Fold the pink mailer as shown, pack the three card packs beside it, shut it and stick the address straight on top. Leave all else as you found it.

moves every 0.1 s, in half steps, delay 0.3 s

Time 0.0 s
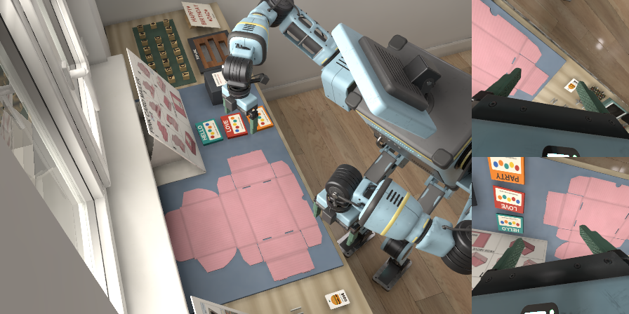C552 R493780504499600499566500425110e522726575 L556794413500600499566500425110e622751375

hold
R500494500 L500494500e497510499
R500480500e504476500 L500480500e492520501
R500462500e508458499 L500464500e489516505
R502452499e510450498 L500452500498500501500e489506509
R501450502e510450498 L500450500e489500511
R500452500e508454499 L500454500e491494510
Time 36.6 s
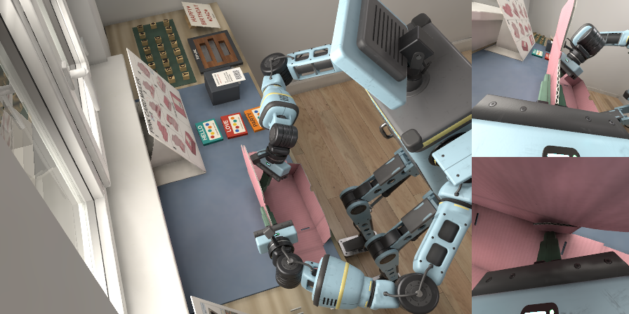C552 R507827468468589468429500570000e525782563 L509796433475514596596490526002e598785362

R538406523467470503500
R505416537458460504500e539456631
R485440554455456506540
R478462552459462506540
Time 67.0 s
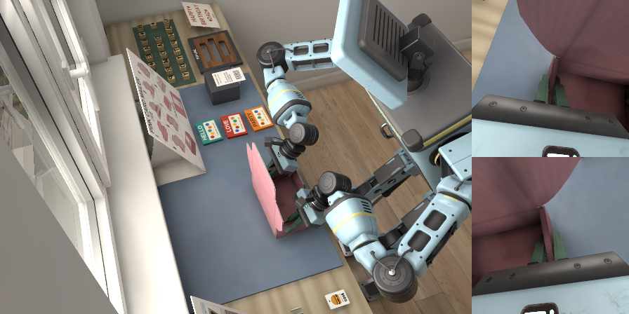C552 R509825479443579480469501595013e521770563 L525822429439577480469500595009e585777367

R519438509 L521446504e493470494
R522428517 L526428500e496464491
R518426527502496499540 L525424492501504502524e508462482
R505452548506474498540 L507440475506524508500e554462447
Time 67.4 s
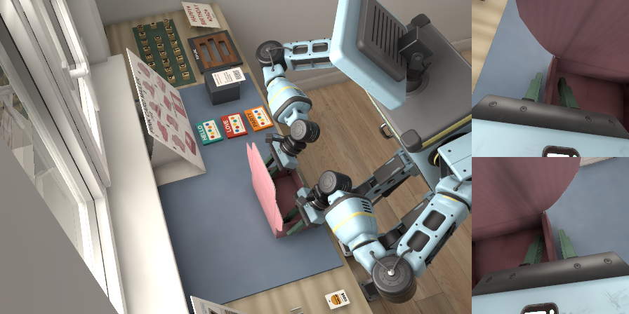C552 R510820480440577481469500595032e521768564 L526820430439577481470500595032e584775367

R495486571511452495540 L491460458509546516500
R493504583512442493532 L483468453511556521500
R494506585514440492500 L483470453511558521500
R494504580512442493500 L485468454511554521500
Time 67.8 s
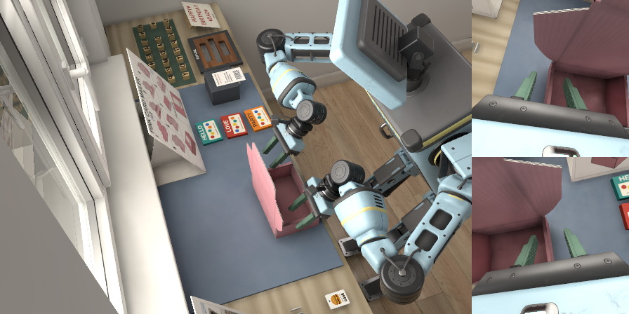C552 R513806486441577477462499592060e522760572 L530805428435575487478498597056e589767361

R494504574512446493500e576468590 L487470458510552520500e599462468
R494504563510456494500e561474564 L489476463509544518500e567462483
R496502549507466497500 L491482473508532514500
R497504540506470498500 L492486482506526510500
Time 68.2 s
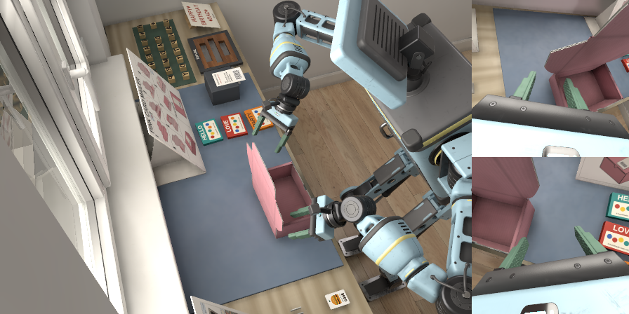C552 R512806504458583463426493567092e538754601 L527798418427564522520490597056e617761346

R496502538507472497500 L493488483504526509500
R497502540507474497500 L492488482504526509500
R497502540505474496500 L493490483504524509500
R498502538505472496500 L492490486505524511500
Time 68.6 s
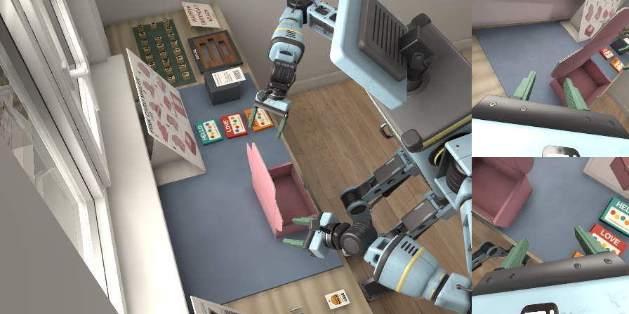C552 R511807516472586458410492544092e549751612 L525794412429555545546488588056e627755343

R498502538506472498500 L492492486506526510500e497532503
R497502540507472497500 L492492486506528508500e493542505
R496502554509464496500 L480492482505536513500e472548510
R494502574510452494500 L465490478509546518500
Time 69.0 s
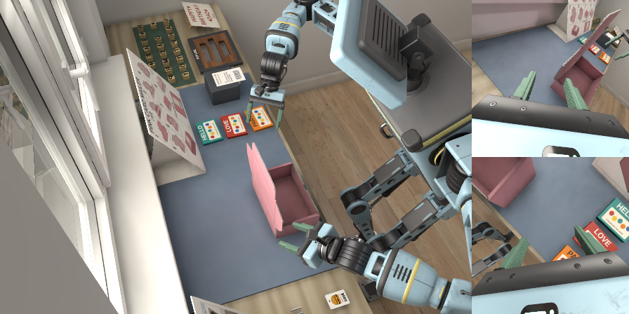C552 R510807524483589457403493524092e555751616 L523791408435548559562489578056e629756343

R493504583510446494500 L457492479510552520500
R494504580510446494500 L455494484510550520500
R496502569511454495500 L461500490509542518500
R498500538506474498500 L479502496506524510500
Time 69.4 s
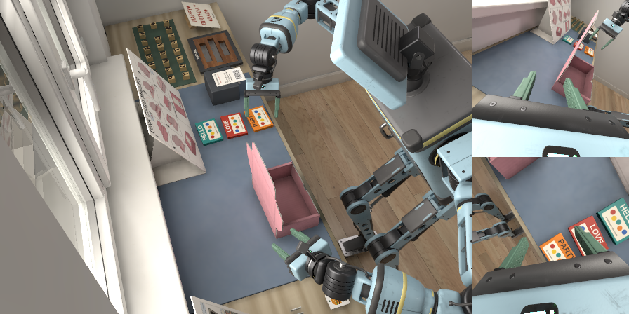C552 R509807536497592460400496497092e558751619 L519789404450539577581492557056e622766346

R500500511
L501500497
hold
R498512501502500499497
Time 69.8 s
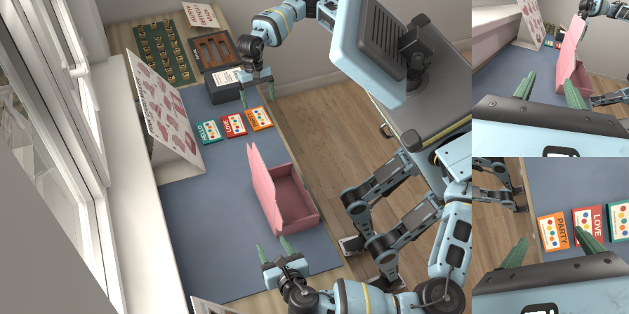C552 R508808550512594467406500466092e560751619 L511788401471529591595500530056e605773353

R499542503
R500570504
R501578502
R501570502
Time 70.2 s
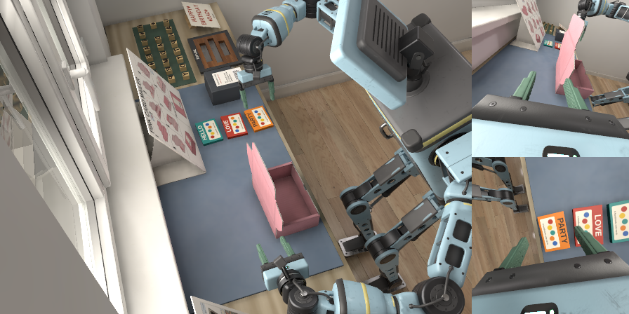C552 R508809550512594468406500466092e559751619 L511788401471529591595500530056e605773353

R501556502e489504494
R500538500501498502495
R499518498
R500506500500500500495
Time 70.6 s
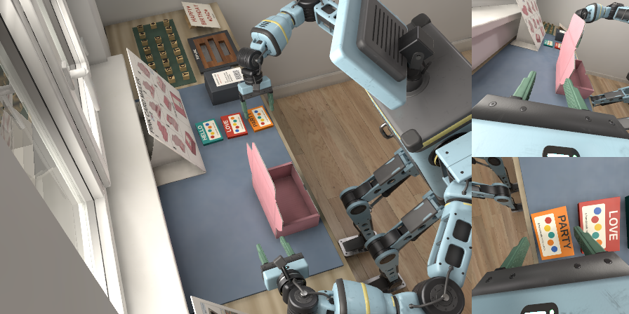C552 R508824551512594468406501466089e558754618 L511788401471529591595500530056e605773353

hold
R501500502500500500495
hold
R500500500500500500495
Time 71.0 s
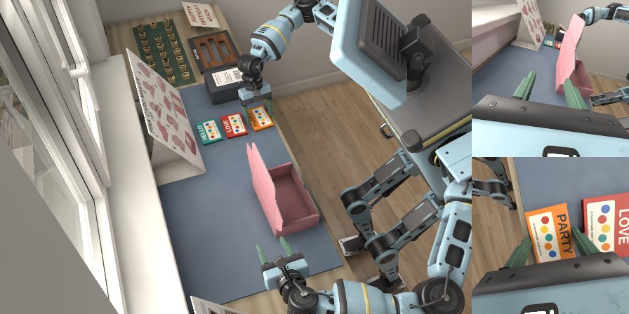C552 R508829551512594468406500465079e556754617 L511788401471529591595500531056e605773353

hold
R500486496500500500495
R502442488
R502408469500500500505
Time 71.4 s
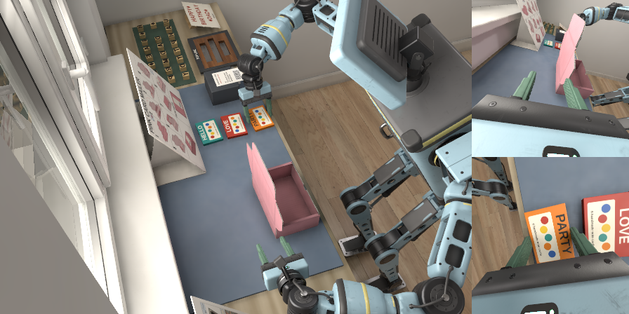C552 R508829551512594468406500465075e556754617 L511788401471529591595500531056e605773353

R507420432500502500500
R512450398
R514470382e435488453
R514478382500502500500e431486442
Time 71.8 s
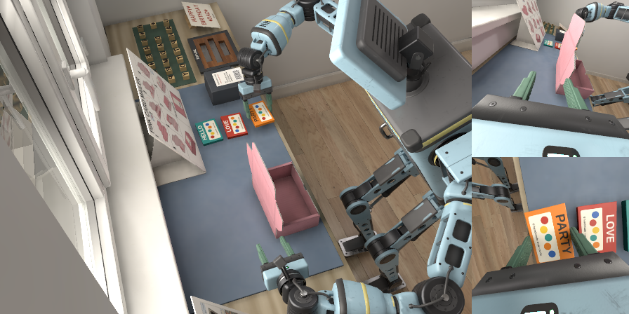C552 R509818548512594468406500465074e557752618 L511788401471529591595500530056e605773353

R516480381e428484430
R517482378498502501500e429486423
R518486380e435488416 Le502500499
R520488381500502500500e438490409
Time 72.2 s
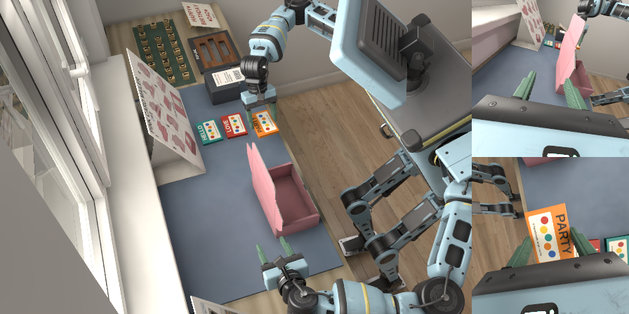C552 R511810524512594468406500466074e544750608 L511788401471529591595500531056e605773353

R524492380498502501500e444492402
R531502381e451494397
R529500382498502501500
R529502382
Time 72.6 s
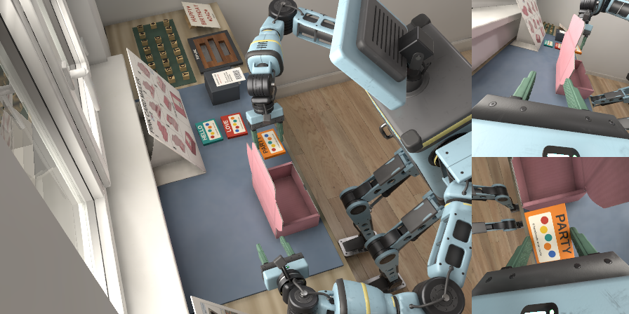C552 R515806498511594468405500467074e529747589 L511788401471529591595500531056e605772353

R531504381500502500500
R529502397e485494400
R518502443498502501500e494496444
R505500485
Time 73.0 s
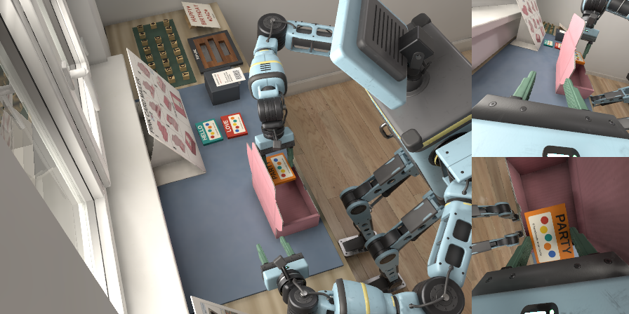C552 R522807471511594468405500468074e519746565 L511788401471529591595500531056e605772353

hold
hold
hold
R502536499
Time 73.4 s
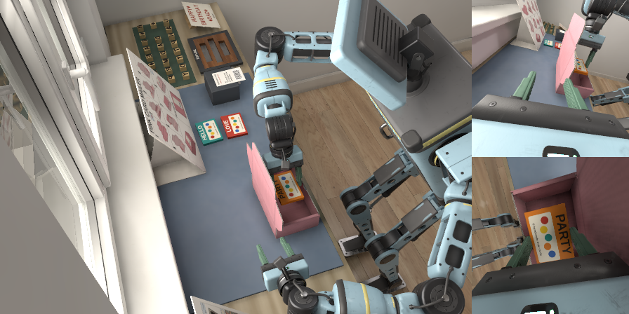C552 R526807457511594467405500470074e517746551 L511789401471529591595500530056e605773353

R504570500
R504582500
R501572502
R501558502
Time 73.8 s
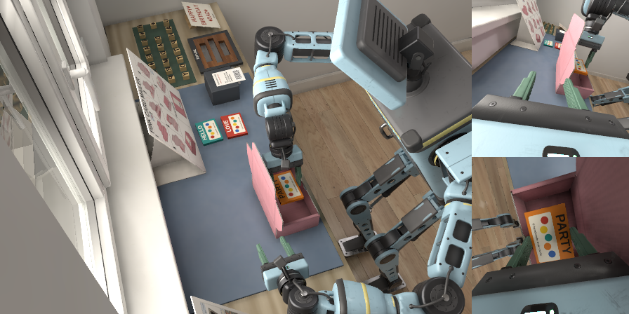C552 R526810457510594467405500470074e517747551 L511788401471529591595500531056e605773353

R500540500500500500512e501516493
R500520500
R500506500
hold
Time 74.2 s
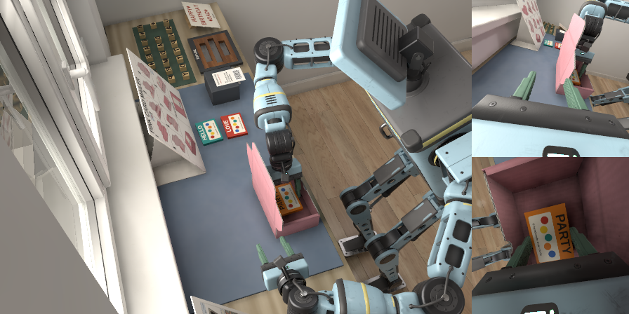C552 R527825457511594467405500470074e517756550 L511788401471529591595500531056e605773353

R500494500
R500458500
R500420500
R500402500
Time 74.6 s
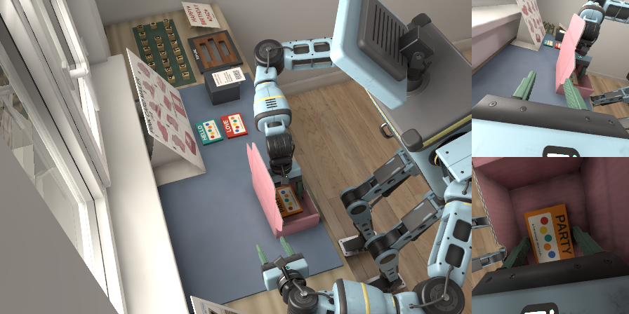C552 R527828457511594467405500470086e517757550 L511788401471529591595500531056e605772353

R497410508500500500503
R484442550e506466552
R473478598e515484600
R470496621500502500500e526500619
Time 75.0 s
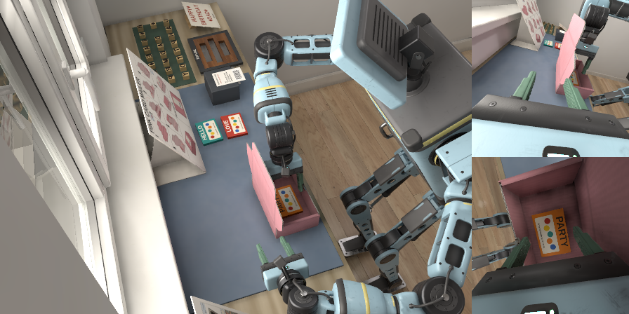C552 R527814457510594467405500470086e517750551 L511788401471529591595500531056e605772353

R466498622e535502615
R465500620502502499500e542502608
R461498616
R452502613
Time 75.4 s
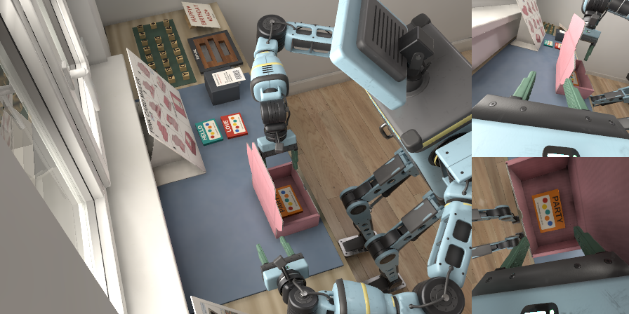C552 R522806475510594467404499470089e520746570 L511788401471529591595500531056e605772353

R444504612501502497500
R437504608
R431506606
R428506603500502500500
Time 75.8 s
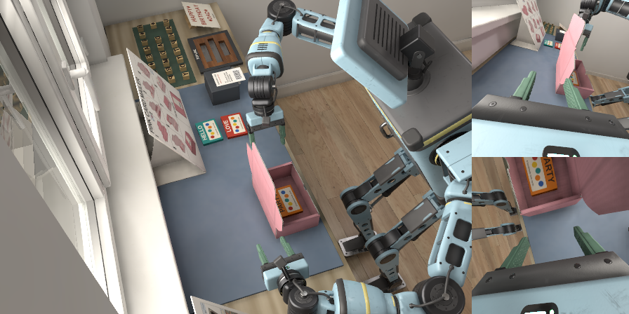C552 R513806501509594467404499471089e531747592 L511788401471529591595500531056e605772353

R428506603e524500527
R430506603e519498520
R434504597501502502500e512502512
R459502558
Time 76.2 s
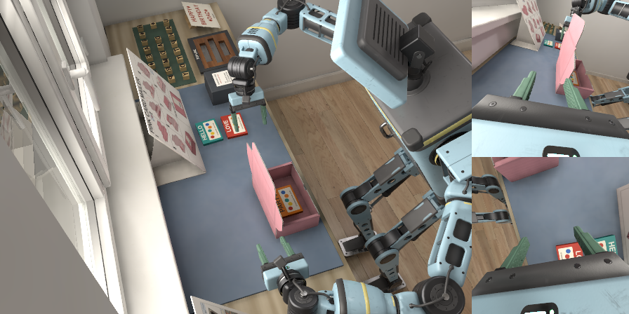C552 R498807524510594467404500473089e540749603 L511788401471529591595500531056e605772353

R488500518
hold
R499500498
hold
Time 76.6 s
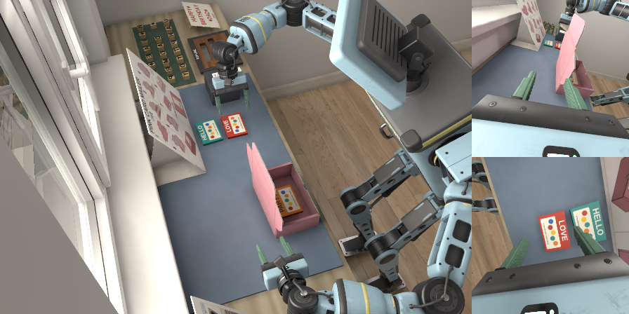C552 R485808543509594466403500474089e543750607 L511788401471529591595500531056e605773353

R500506500
R502534499
R500564500
R500578500
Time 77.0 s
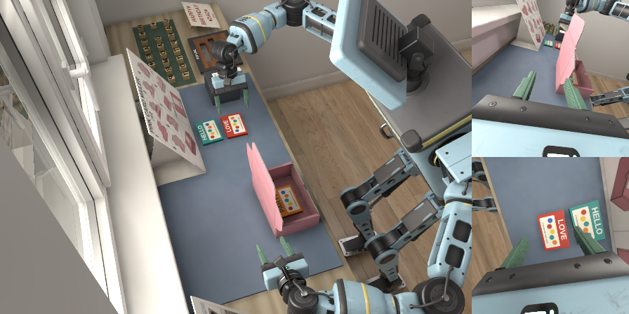C552 R485808543509594467403500474089e543749607 L511788401471529591595500531056e605773353

R500574500
R502560499
R500544500500500500495
R500524500
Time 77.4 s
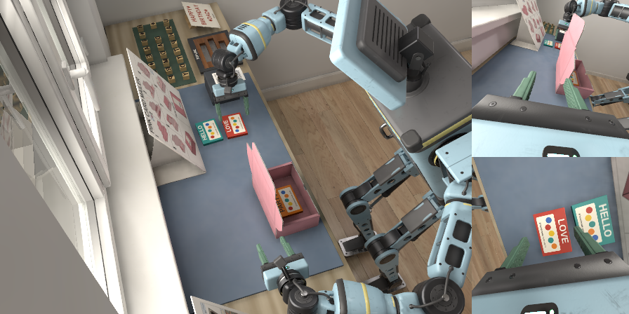C552 R485819543509594467403500474089e542753606 L511788401471529591595500531056e605773353

R500506500500500500495
R503502501500500500495
R503502501502500499495
R503502501501500497495
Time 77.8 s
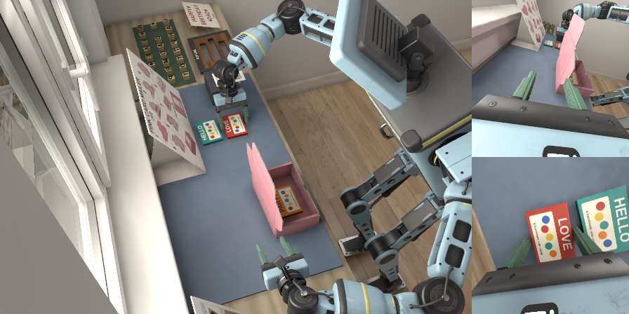C552 R485829543509594467404500474084e541756604 L511788401471529591595500531056e605773353

R500502500499500498495
hold
R502494499502500499495
R506452493e504478505
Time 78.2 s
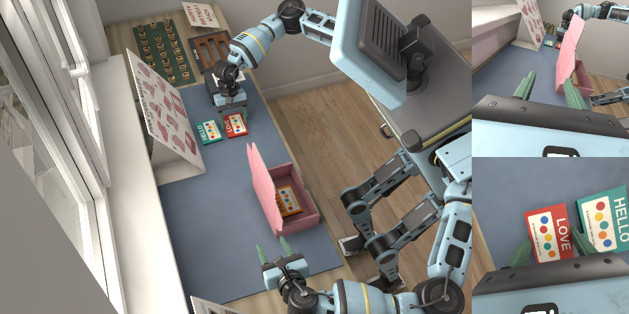C552 R485829543509594467403500474076e541756604 L511788401471529591595500531056e605773353

R513410479500500500505e508466510
R534414447e501470502
R555446419499498498500e492484492
R564466404e485488485
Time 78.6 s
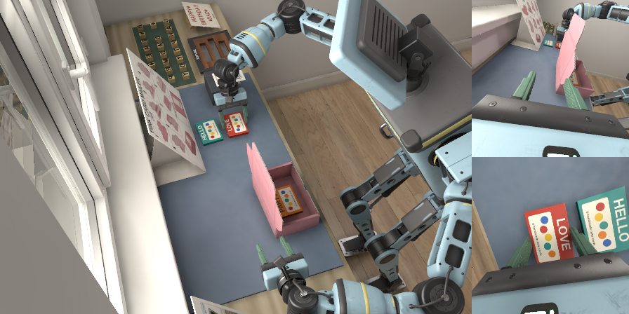C552 R486825543509594467403500474074e541755605 L511788401471529591595500531056e605773353

R569476400500498500500e477488475
R569480400500498500500e472490468
R568480396e465490458 L500498500
R562482394498498501500e457490444
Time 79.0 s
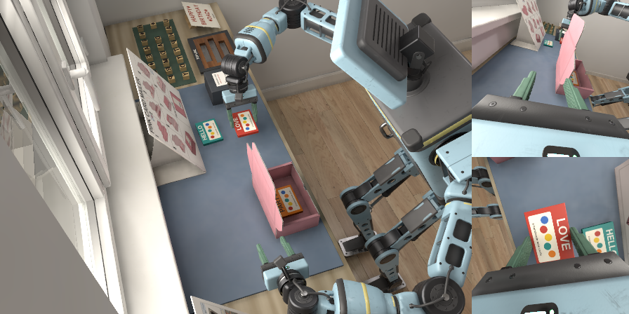C552 R496811527509594467404500473074e540750604 L511788401471529591595500531056e605772353

R559488391e454488430
R549492389500498500500e451492418
R541494384e451486403
R538506383 L501510502499500498500
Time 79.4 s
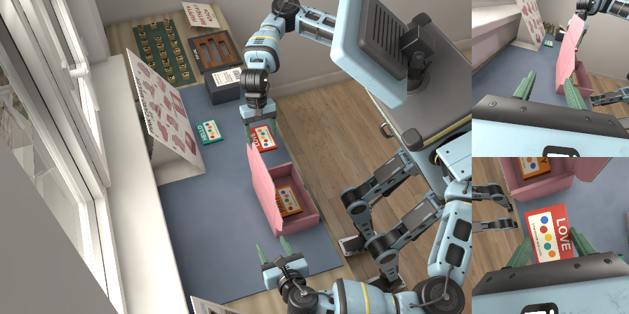C552 R511807504509594467404500472074e532747594 L511788401471529591595500530056e605773353

R532498379498498501500 L500496500
R533504380
R530504390e482500388
R517502432e493494430
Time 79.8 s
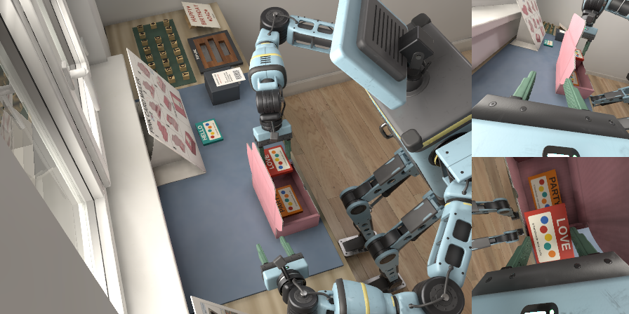C552 R520806479510594468404500471074e522745573 L511788401471529591595500531056e605772353

R506500478
R498498501
hold
R498504501
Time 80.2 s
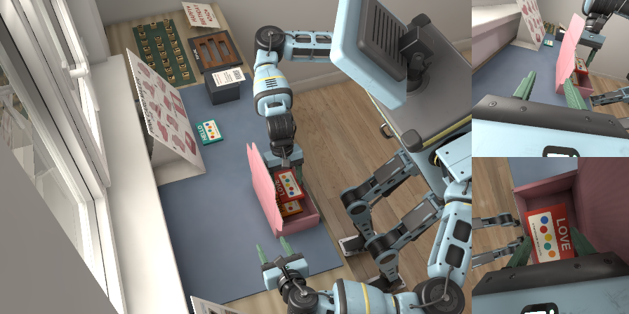C552 R527807457510594468405500470074e517745551 L511788401471529591595500531056e605772353

R499532503
R500560504
R502568504
R501560502
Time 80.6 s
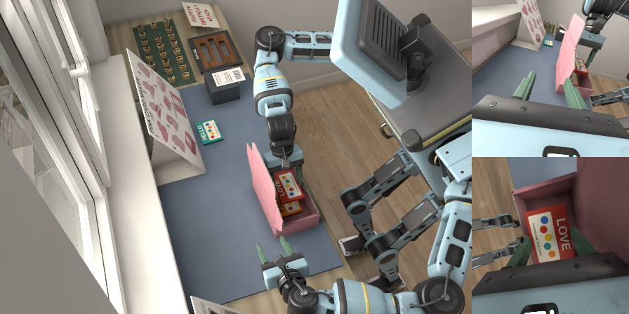C552 R527807457510594467405500470074e517745551 L511788401471529591595500531056e605772353

R500548500
R500534500500500500512
R501518502
hold
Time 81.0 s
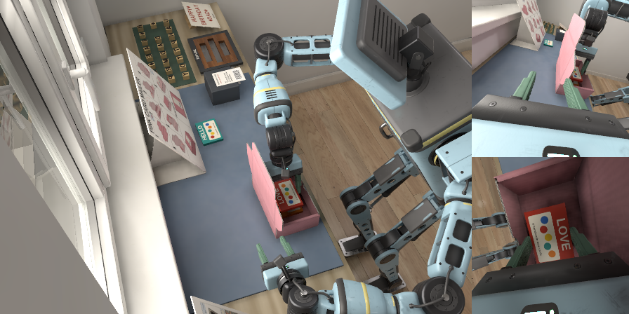C552 R526820458510594467405500470074e517753551 L511788401471529591595500531056e605772353

R500500500
R499494498
R499464498
R500432500e500458504
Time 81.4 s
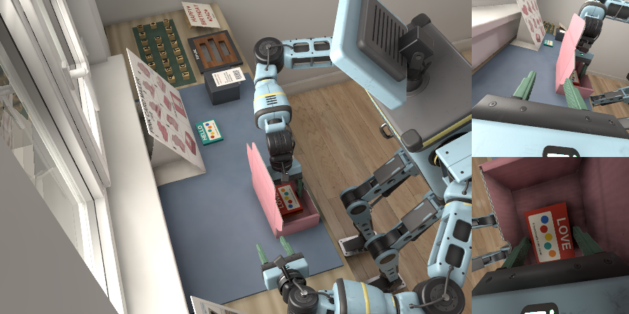C552 R527825458510594467405500470086e517756551 L511788401471529591595500531056e605772353

R500418500e500448506 L500500500
R497422508500500500504
R486452549
R474482595500498500500
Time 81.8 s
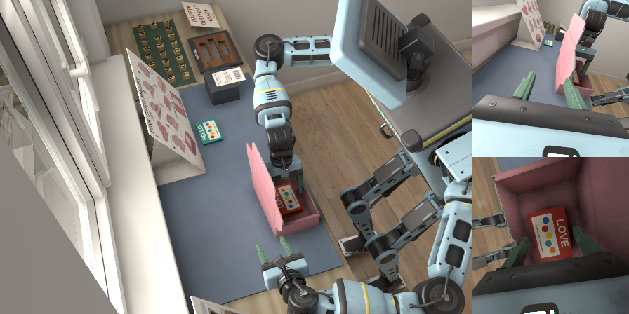C552 R526818458510594467405500470086e517751551 L511788401471529591595500531056e605772353

R469496619
R467496620
R465498614502498499500e539502605
R459500610e543502593
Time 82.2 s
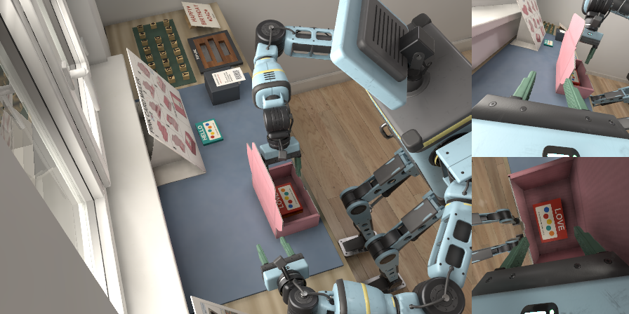C552 R524807468510594467405499470090e519746563 L511789401471529591595500531056e605772353

R441500602e541504578
R423500592e534504555 Le500494500
R413504582501498497500e523504534
R404504572
